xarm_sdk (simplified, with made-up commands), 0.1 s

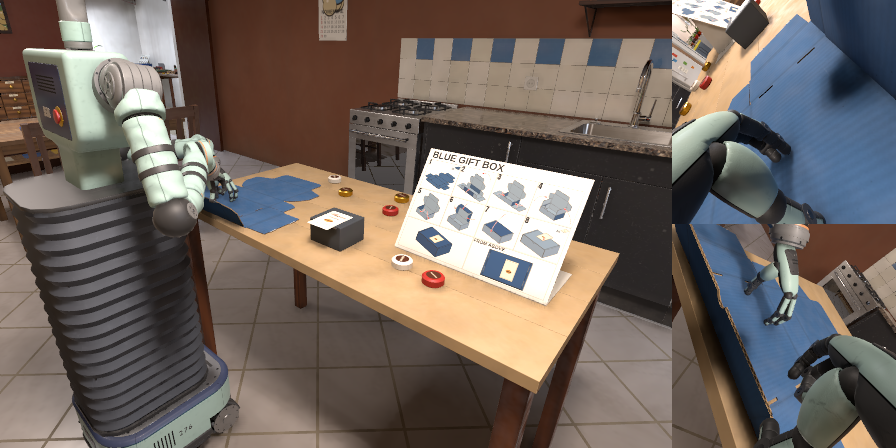R 271 -125 83, 5 2 -100, 87 50 5, 28, tips 13 11 90, 13 68 91, 5 36 63. L 394 37 15, 1 -1 -100, -27 96 -1, 59, tips 12 -1 105, 17 -72 106, 3 -73 105. Base. Camera -392 -1217 545, 68 61 -41, 67 -74 1
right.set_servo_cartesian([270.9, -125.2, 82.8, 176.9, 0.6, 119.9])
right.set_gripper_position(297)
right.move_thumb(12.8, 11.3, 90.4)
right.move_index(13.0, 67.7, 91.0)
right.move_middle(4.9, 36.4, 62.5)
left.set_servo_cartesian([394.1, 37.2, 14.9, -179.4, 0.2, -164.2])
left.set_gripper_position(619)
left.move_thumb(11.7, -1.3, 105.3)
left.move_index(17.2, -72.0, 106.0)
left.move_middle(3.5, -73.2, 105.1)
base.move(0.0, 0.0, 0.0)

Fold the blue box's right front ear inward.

right.set_servo_cartesian([264.3, -166.0, 68.7, 179.6, 0.0, 126.4])
right.set_gripper_position(299)
right.move_thumb(12.6, 11.4, 90.0)
right.move_index(13.2, 68.4, 91.3)
right.move_middle(4.9, 36.4, 62.8)
left.set_servo_cartesian([393.7, 36.8, 4.7, -179.1, 0.0, -164.2])
left.set_gripper_position(483)
left.move_thumb(12.7, -6.3, 105.4)
left.move_index(17.2, -75.0, 106.0)
left.move_middle(3.5, -78.2, 105.1)
base.move(0.1, -0.1, 0.0)
